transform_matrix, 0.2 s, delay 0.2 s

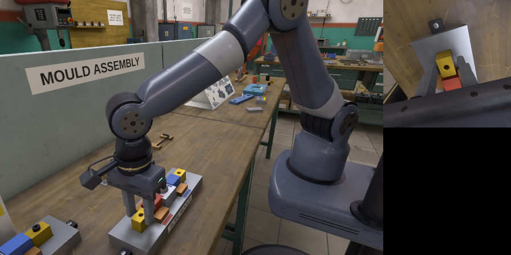R 402 415 61, 0 0 -100, 100 1 0, 37. Base. Camera 147 692 423, 40 -82 -41, -90 -44 1
matrix: -0.010 1.000 0.001 0.402 1.000 0.010 -0.004 0.415 -0.005 0.001 -1.000 0.061; gripper: 0.037
base: 0.000 0.000 0.000

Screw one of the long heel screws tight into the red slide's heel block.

matrix: -0.009 1.000 0.000 0.459 1.000 0.009 -0.005 0.378 -0.005 0.000 -1.000 0.107; gripper: 0.026
